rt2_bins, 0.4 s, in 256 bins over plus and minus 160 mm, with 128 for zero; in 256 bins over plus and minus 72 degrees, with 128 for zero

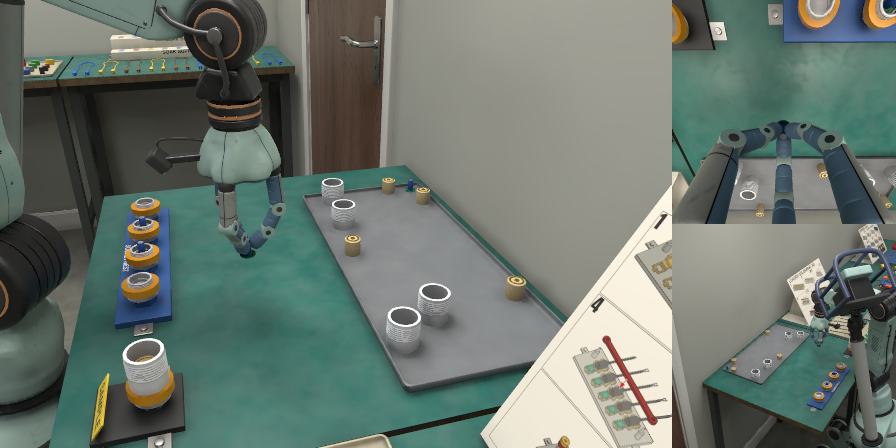R 288 -76 107, 1 1 -100, 50 87 1, 4, tips 0 -11 146, 8 5 146, -9 5 146. Base. Camera 237 -691 444, 23 86 -46, 97 -26 0

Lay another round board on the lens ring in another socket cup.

0 57 148 121 128 128 128 255 128 128 128 128 128 128 128 128 128 128 128 128
